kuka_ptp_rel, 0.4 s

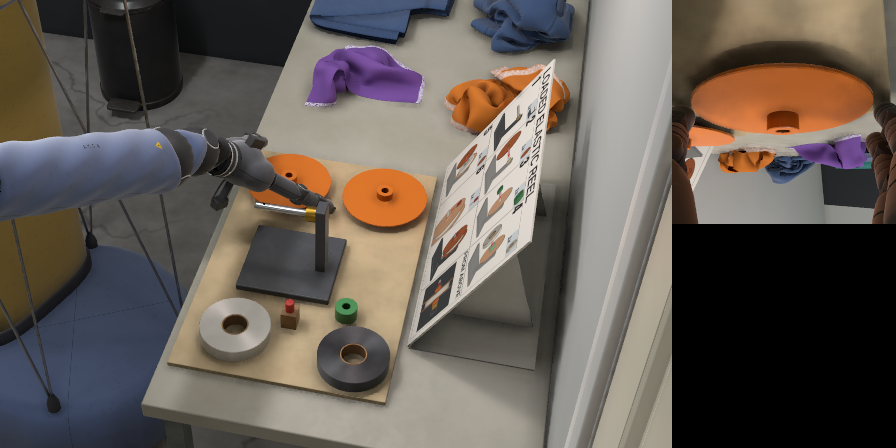R joints 68 35 -123 115 -3 -19 -25, 519 105 815, 13 73 -67, -97 23 6, 152, tips 0 -92 177, 15 90 178, -15 90 178. Torso joints 859. Base. Camera 1365 -1050 2097, -39 60 -70, 83 55 1

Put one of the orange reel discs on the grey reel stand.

GRIP(131.7)
SET_thumb({thumb_x 0.0, thumb_y 14.8, thumb_z -0.1})
SET_index({index_x 0.0, index_y -15.0, index_z -0.1})
SET_middle({middle_x 0.0, middle_y -15.0, middle_z -0.1})
